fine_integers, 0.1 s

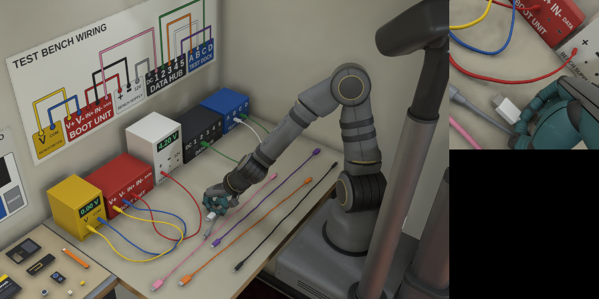R 398 144 -4, -5 5 -100, 100 8 -5, 0, tips 15 33 89, 16 44 90, 6 37 56. Base. Camera -228 942 995, 48 -64 -61, -79 -61 2
39763,14426,-361,-20791,-22571,10,0,1534,3287,8918,1605,4404,9007,565,3703,5603,0,0,0

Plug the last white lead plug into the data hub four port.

39705,14465,22,-20780,-22568,56,48,1862,5361,7340,2087,2497,7470,564,3700,5437,1,-17,0
